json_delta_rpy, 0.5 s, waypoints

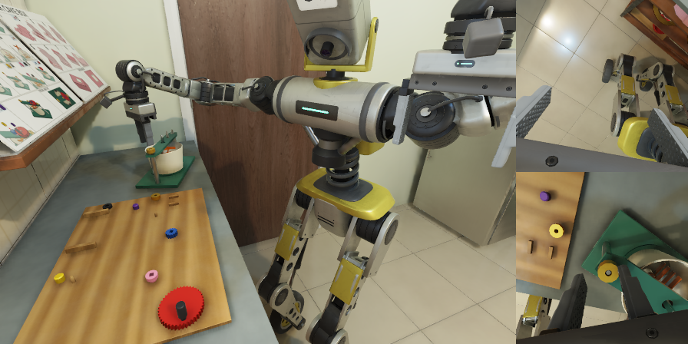R 354 -474 177, 0 1 -100, 8 -100 -1, 36. L 195 281 309, 0 0 -100, 0 -100 0, 110. Base. Camera 613 359 441, -59 -67 -44, -74 67 -3

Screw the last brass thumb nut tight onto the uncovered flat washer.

{"right": {"position": {"x": 15.5, "y": 23.2, "z": -9.5}, "rotation": {"roll": 0.0, "pitch": 0.0, "yaw": 22.8}}, "left": {"position": {"x": -0.2, "y": 0.2, "z": -0.2}}}
